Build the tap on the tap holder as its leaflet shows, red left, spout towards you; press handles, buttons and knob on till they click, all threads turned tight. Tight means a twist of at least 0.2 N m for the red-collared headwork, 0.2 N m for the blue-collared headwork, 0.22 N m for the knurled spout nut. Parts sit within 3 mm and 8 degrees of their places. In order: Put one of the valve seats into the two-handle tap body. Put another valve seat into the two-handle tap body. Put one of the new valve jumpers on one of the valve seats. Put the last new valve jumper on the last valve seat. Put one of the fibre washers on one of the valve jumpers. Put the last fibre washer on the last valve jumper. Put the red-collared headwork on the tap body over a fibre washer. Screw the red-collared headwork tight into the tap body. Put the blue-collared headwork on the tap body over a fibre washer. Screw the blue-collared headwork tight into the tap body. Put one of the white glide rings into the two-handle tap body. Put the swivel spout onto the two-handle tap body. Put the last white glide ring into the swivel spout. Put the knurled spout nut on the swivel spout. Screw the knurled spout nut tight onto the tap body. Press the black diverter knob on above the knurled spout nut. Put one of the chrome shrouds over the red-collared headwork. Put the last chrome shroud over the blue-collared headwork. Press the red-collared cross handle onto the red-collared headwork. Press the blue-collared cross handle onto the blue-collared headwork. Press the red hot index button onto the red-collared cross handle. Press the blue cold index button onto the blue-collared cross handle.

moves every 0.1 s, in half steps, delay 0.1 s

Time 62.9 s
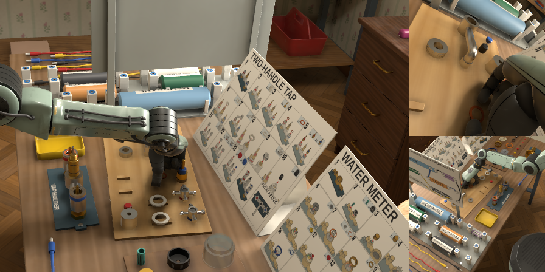C533 R492731549500600500521500598016t522532629i523581630m508553590r487548580e410650500

Ri500495500
Rt500501500i500495500
Rt500502500i500495500
Rt500503500i501495500
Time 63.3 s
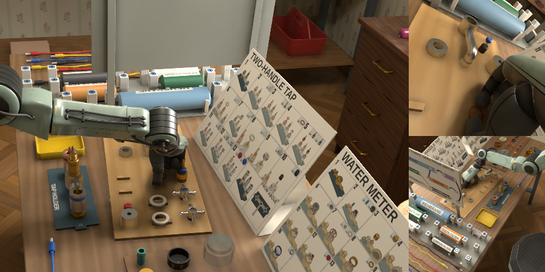C533 R492731549500600500521500598010t522534629i524575631m508553589r487548580e410650500

Rt500500499i500499500
Rt500501499i500498499m500500499r500501498
Rm500500496r500500497
Rt500503499i500497499r500500496
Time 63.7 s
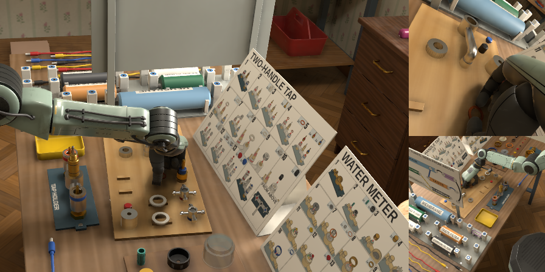C533 R492731549499600500521500598010t522534629i524574631m508553589r487548579e410650500

Rm500500496r500500496
Rm500500497
Rm500500497r500501498
R500498500
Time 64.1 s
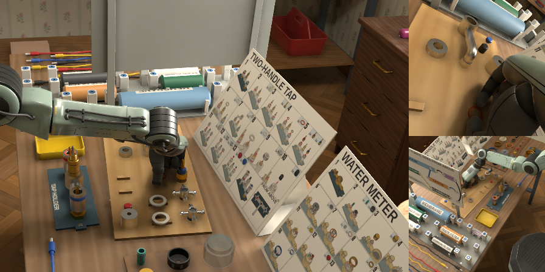C533 R492731549499600500521500598010t522535629i524574631m508553583r487549574e410650500

R500492500
R500486500
R499482497498502499500
R495478496500506500500
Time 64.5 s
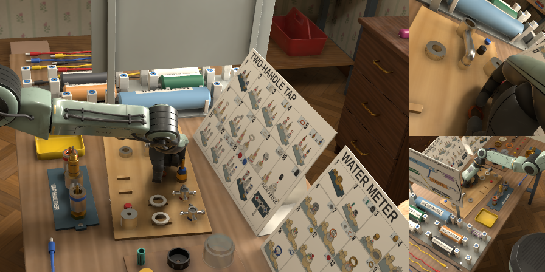C533 R492728549500600500522500598010t522535629i524575631m508553583r487549574e409651500

R484470487500512500500
R473464476500516500500
R465462469500520500500
R459466462499524502500
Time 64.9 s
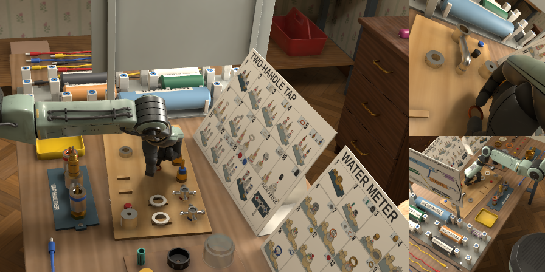C533 R488721545500600500531500595010t522535629i524575631m508553583r487549574e401657497

R454470460499526502500
R450470454500530500500i501496498r500501499
R445470449500534500500m500500499
R440472445499536502500r500500498
